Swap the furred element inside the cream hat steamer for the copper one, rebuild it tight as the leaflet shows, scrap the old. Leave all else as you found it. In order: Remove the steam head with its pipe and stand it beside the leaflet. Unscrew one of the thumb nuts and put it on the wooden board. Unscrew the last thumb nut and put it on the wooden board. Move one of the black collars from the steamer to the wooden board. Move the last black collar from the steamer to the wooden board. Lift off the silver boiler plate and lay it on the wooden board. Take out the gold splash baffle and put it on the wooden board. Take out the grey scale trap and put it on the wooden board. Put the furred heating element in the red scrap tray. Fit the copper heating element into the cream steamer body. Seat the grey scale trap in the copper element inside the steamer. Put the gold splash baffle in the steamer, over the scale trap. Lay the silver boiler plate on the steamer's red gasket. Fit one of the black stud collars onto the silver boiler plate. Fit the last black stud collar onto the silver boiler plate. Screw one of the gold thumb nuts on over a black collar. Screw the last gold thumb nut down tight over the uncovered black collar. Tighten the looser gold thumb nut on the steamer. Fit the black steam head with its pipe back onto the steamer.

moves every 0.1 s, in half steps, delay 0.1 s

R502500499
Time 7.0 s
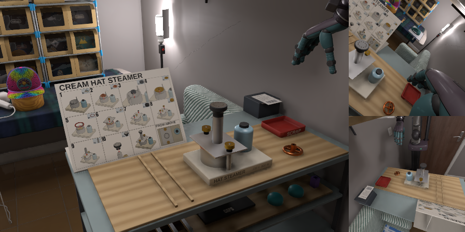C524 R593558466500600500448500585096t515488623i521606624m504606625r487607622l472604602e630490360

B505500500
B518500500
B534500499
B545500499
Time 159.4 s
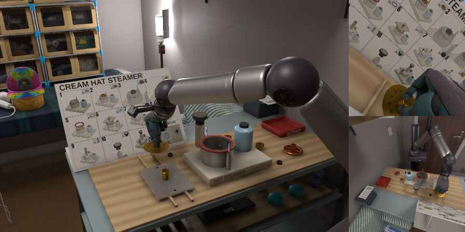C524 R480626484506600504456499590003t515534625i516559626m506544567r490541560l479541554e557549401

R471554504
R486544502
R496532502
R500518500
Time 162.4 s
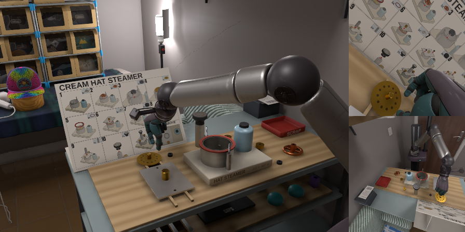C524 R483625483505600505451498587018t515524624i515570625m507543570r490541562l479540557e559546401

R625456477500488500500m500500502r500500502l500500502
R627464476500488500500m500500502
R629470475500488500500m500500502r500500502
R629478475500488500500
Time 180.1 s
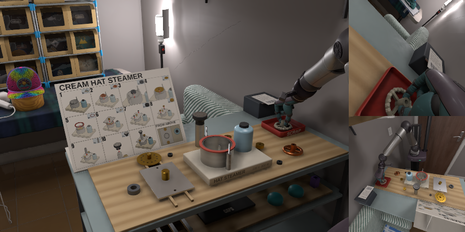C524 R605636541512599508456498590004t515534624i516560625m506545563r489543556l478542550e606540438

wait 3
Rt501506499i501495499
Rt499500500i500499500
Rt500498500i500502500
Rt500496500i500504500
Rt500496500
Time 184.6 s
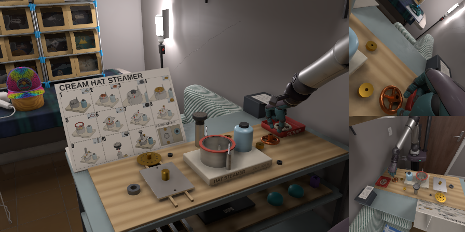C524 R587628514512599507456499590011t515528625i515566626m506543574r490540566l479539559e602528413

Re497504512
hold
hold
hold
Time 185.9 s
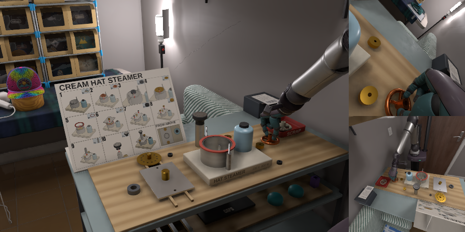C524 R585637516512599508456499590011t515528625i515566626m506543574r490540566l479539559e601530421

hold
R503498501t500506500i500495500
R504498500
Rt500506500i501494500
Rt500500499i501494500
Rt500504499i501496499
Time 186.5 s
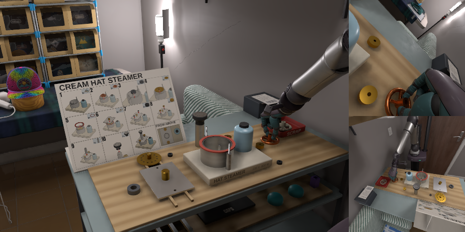C524 R586637516512599507456499590005t515532625i515562626m506543574r490540566l479539559e601530421

Rt500508497i501492497m500500498r500500498l500500499
Rt501514496i501490496m500500497r500500497l500500497
Rl501500497
R502496499m500500497r500500497
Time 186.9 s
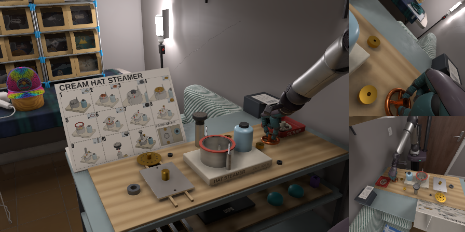C524 R586637516512599507456499590004t515533624i516560625m506543573r490540564l478540558e601530421

R502490499m500500497r500500497l501501498
R500476500m500500497l500500498
R499460498t502511497m500500497r500500497l500500498
R497436497m500500497r500501497l500500498
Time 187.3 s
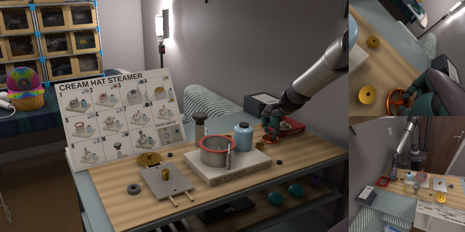C524 R586636516512599507456499590004t515533624i516560625m507544569r490540561l479540555e601530420

R494414492
R486392487m500500497r500501498l500501498
R475382476
R460380467m500500497r500501498l500501498
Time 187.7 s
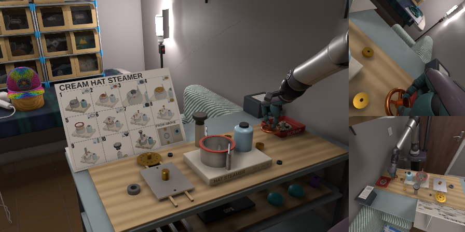C524 R584623515512599508455498590004t515533624i516560625m507544566r490541558l478540553e600527412

R446390456
R431404445
R420422434t501511497m500501499r500501499l500501499
R409440426
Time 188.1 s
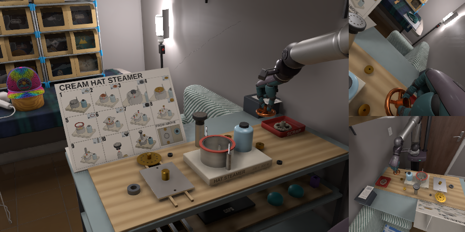C524 R575604509512599508456498590004t515533624i516560625m507544563r490542556l478541551e602524400

R403460422
R400480419
R397496418
R397512418
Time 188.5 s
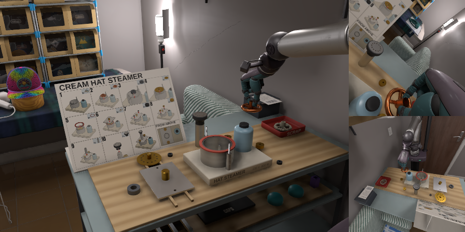C524 R559596496512599508456498590004t515533624i516560625m507545562r490542556l478542551e606523392

R398524420e478502483
R404542424e465506485
R413554429
R429564441
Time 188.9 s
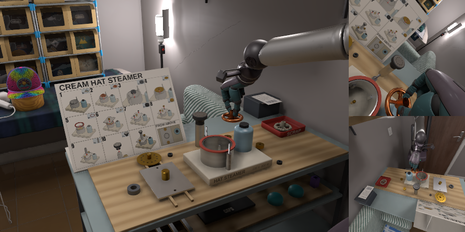C524 R541600483512599508456498590004t515533624i516560625m507545562r490542556l478542551e603523389

R449566457
R471560473
R488552488
R498542494
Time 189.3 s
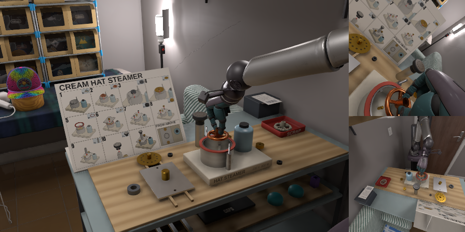C524 R530611475512599508456499590004t515533624i516560625m507545562r490542556l478542551e595525388

R502538499
R504536498
R504532498
R504522498
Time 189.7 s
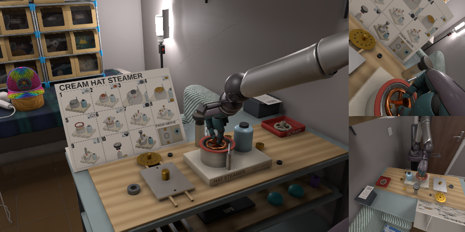C524 R530618474512599507456499590004t515533624i516560625m507545562r490542556l478542551e591526388

hold
hold
hold
hold
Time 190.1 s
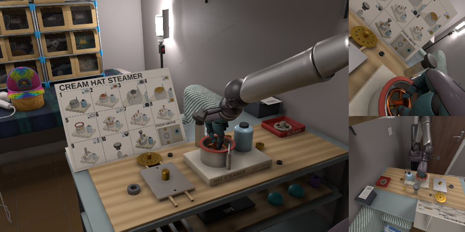C524 R530621474512599507456499590004t515533624i516560625m507545562r490542556l478542551e589527389

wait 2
R502502499
R504506498
R504510498498500501500
R504510498
R504508498
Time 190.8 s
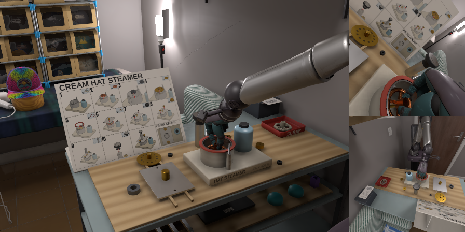C524 R530623474512599507456499590004t515533624i516560625m507545562r490542556l478542551e589527389

R502506499
R502504499
R502504499
R504506498
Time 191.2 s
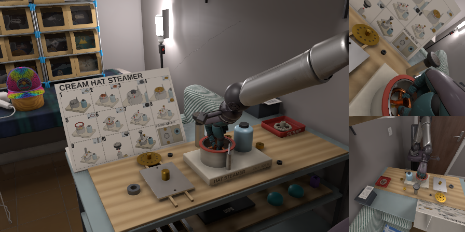C524 R530624474512599507456499590004t515533624i516560625m507545562r490542556l478542551e588527389

R504508498
R504510498
R502510499
R502510499
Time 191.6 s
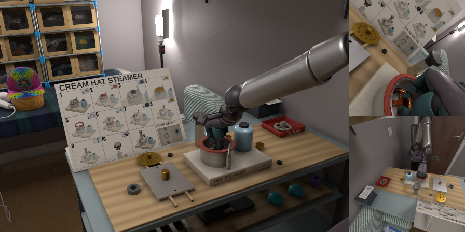C524 R530626474512599507456499590004t515533624i516560625m507545562r490542556l478542551e587527389

R502510499
R504510498
R504510498
R502510499
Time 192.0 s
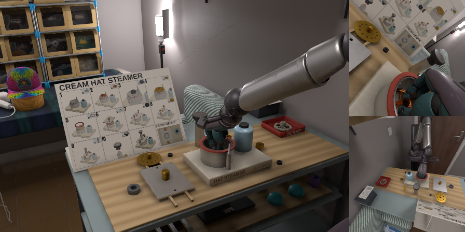C524 R530628474512599507456499590004t515533624i516560625m507545562r490542556l478542551e586528389

R502510499
hold
hold
R502500499
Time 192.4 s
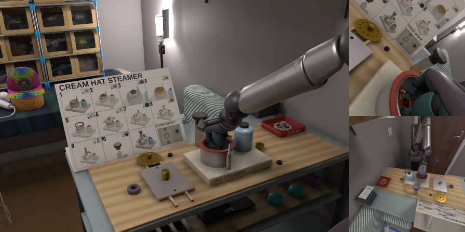C524 R530630474512599507456499590004t515533624i516560625m507545562r490542556l478542551e584529390

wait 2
Rt501506499i501495499
Rt501500500i500500501
Rt500498500i500502500
Rt500496500i499504500
hold
Rt500497500m500500501
Rm500500502r500498503l500499501
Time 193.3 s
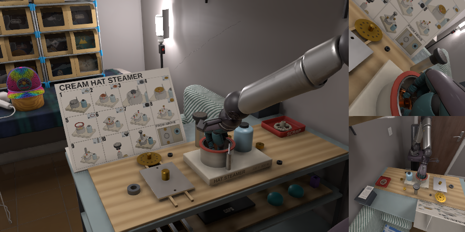C524 R530630474512599507456499590010t514530625i515564626m507545562r490542556l478542551e584529390

Rt501499500m500499507r500498506l501498505
Rm500499505r500499505l501498507
Ri500500499m500498505r500500503
R504488500m499500505r500501504l500500503
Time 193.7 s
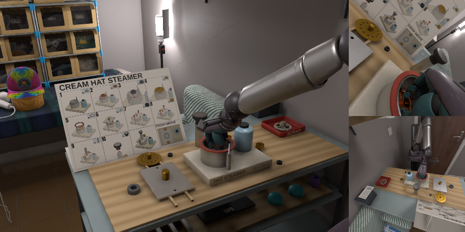C524 R530630474512599507456499590011t515528625i515565626m507544568r490540561l478540555e584529390

R504466500m499500505l500500502
R502444499m499501504r500500502
R502430499r500500502
R488430492l500499501
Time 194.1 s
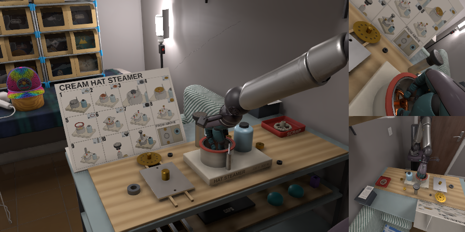C524 R530626474512599507456499590011t515528625i515566625m506543573r490541564l478540559e587527389

R461438480499500503500m500500501r500499501
R430456465r500499501l501499501
R406476453500500504500
R394494445
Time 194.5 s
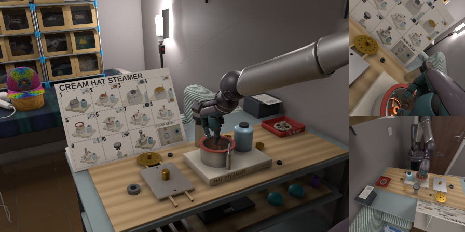C524 R524615471511599506456499590011t515528625i515566625m506543574r490540566l478539560e591526388

R389508443
R389516443499500503500
R389520443
R391524444500500504500
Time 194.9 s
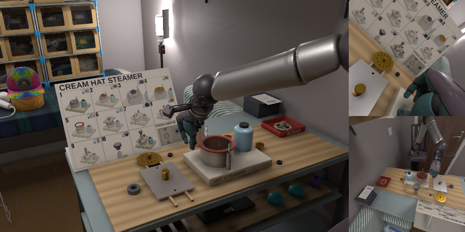C524 R505615462510599506456499590011t515528625i515566625m506543574r490540566l479539560e580530385

R391528444500500504500
R394534445
R394538445
R400544449499500503500
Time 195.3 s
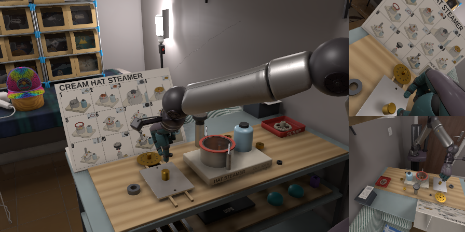C524 R486620453508600506456498590011t515528625i515566625m506543574r490540566l479539560e567538383

R410546454500500504500
R432546464
R454544474500500504500
R474534485
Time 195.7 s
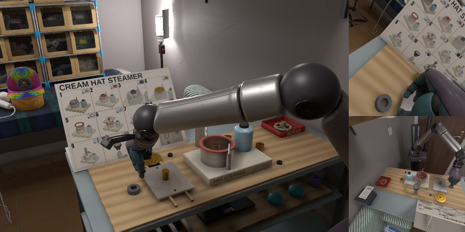C524 R469628445507600506456498590011t515528625i515566625m506543574r490540566l479539560e556548381

hold
hold
R502500499
hold
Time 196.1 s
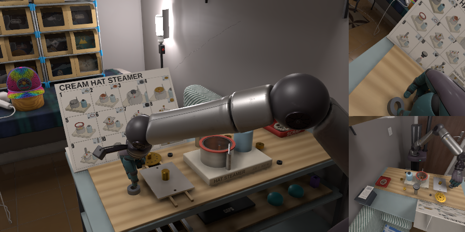C524 R465633443505600506456497590011t515528625i515566625m506543574r490540566l479539560e553551381

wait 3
R504496500
hold
hold
R504498500
hold
hold
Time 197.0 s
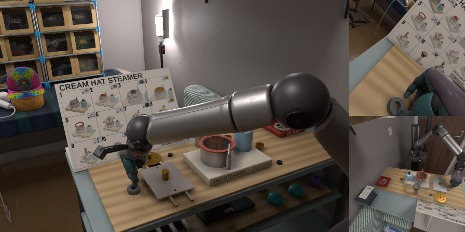C524 R466633444505600506456497590011t515528625i515566625m506543574r490540566l479539560e553551381

hold
R502510499t500489500i500511500
R502524499
R504532498
R504530498
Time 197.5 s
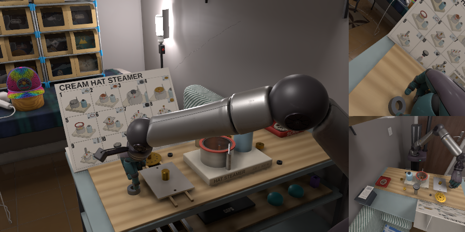C524 R466635444505600506456497590025t515519625i515575625m506543574r490540566l479539560e552551381

R504518498
hold
R502502499
hold
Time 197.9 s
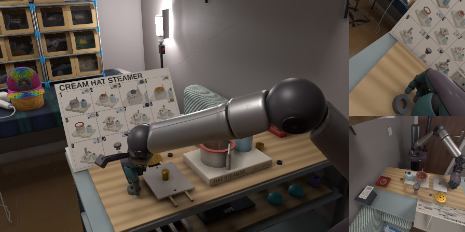C524 R466639444505600506456497590028t515517625i515577625m506543574r490540566l479539560e551553380

hold
hold
Rt500506500i500495500
hold
Rt500506500
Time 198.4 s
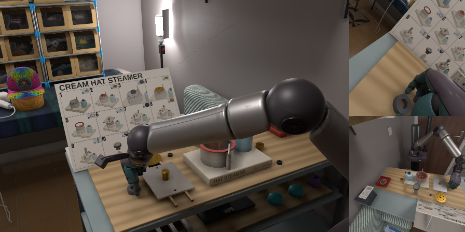C524 R466639444505600506456497590024t515520625i515575625m506543574r490540566l479539560e551553380

Rt500505500i500496500
Rt500505500i500496500
Rt500500499i499500500
Rt500504499i500496499m500500499r500500499l500500499
Rt501509498i501491498m500500497r500500497l500500498
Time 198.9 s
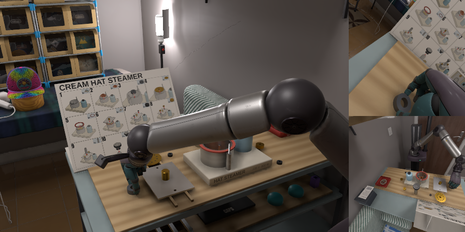C524 R466639444505600506456497590019t515524625i515572626m506543574r490540566l479539560e551553380

Rt501512498i502488498l501500497
Rm500500497r500500497
R504496498i501489498m500500497r500500497l501500497
R502492499m500500497
